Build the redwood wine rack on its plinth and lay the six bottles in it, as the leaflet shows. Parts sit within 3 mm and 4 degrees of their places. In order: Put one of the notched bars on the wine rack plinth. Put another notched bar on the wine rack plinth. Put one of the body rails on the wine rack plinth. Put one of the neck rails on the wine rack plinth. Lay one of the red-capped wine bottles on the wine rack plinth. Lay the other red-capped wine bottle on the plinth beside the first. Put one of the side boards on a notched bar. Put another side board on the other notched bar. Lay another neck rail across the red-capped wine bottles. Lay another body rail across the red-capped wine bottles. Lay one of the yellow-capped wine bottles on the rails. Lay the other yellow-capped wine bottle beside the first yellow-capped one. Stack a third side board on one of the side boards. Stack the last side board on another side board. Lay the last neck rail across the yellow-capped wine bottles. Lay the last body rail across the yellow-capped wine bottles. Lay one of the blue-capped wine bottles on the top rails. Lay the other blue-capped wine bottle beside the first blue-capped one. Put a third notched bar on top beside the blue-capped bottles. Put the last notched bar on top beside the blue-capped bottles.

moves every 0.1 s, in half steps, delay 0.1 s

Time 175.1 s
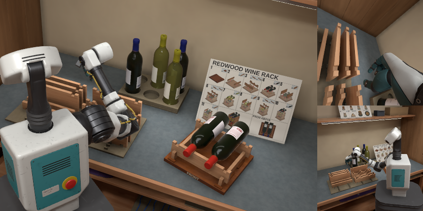C538 R453770646504599512440493580011t515528625i515565625m506544575r490540566l479539559e497765562

R462500492501526503500
R453502490501532503500
R449504490499536504500
R446504488498538503500
R444504486498540503500
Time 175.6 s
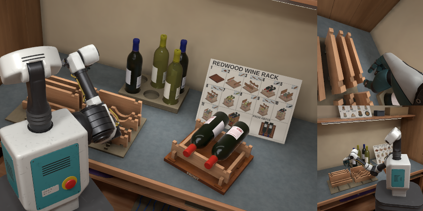C538 R443771645504599511461492592011t515528625i515565625m506544575r490540566l479539559e481771560

R443502488498540503500
R443502488498540503500
R446502488499540504500
R446504488499540504500
R447506489501540503500
